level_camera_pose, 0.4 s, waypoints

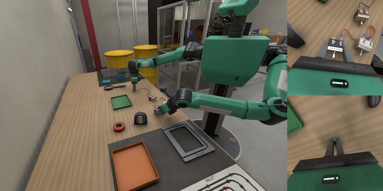R -96 467 949, -6 100 -2, -11 1 99, 9. L 75 456 625, -46 72 53, 75 0 66, 45. Camera 479, -2 48 87, 100 4 0
R476617487494600498489501599009 L519614406454572553575500566045

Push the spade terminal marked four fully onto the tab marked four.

R477609477494600496461501592000 L519614406454571553575500566032
